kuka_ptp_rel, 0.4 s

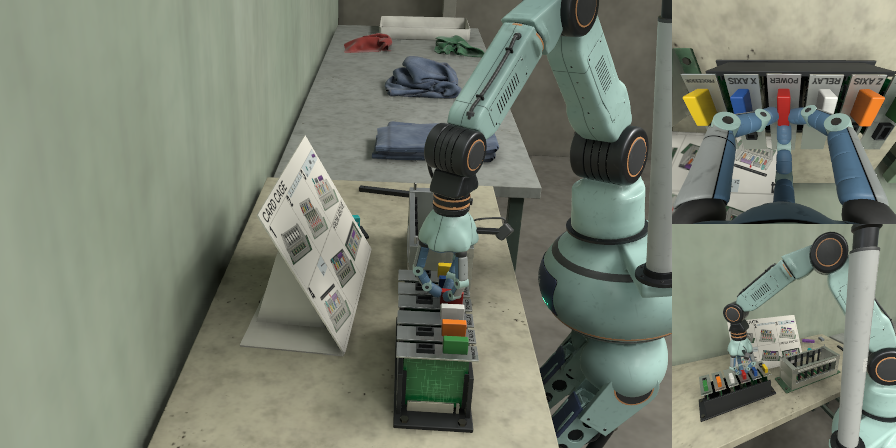R joints -50 24 100 -7 52 -6, 315 378 1006, 0 0 -100, 50 87 0, 9, tips 0 -14 144, 11 7 143, -9 6 143. Torso joints 284. Base. Camera 408 1546 1668, 7 -90 -42, -100 -8 1

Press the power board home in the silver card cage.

PTP_REL {A1 -0.02, A2 -0.15, A3 0.09, A4 0.00, A5 0.04, A6 0.02}
GRIP(43.1)
SET_thumb({thumb_x 0.0, thumb_y 9.3, thumb_z -10.2})
SET_index({index_x -9.4, index_y -6.7, index_z -17.2})
SET_middle({middle_x 8.2, middle_y -5.1, middle_z -12.7})
